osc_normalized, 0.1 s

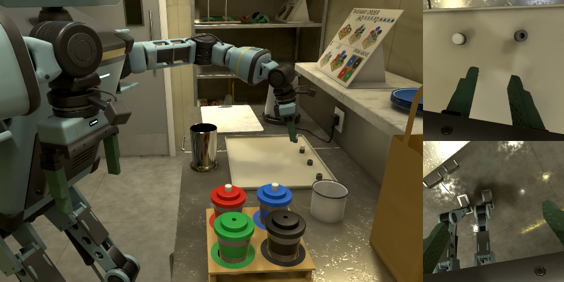R 339 -242 255, 0 0 -100, 0 -100 0, 110. L 597 461 93, 25 1 -97, 7 -100 1, 36. Base. Camera 662 -598 517, -30 87 -40, 95 32 -1

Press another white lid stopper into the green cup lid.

[0.000, 0.000, 0.000, 0.000, 0.000, 0.000, -1.00, 0.001, 0.095, -0.024, -0.004, -0.005, 0.008, 0.35, 0.000, 0.000, 0.000]
